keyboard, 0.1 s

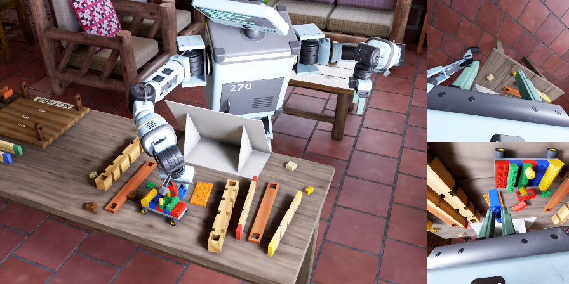R -133 1085 1252, 11 90 41, -97 0 25, 15. L 526 931 1521, -1 100 -1, -8 -1 -100, 75. Base. Camera 1244, -1 58 81, 100 2 0

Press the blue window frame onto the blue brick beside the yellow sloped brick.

R> a22 f2 w8 e2 x14
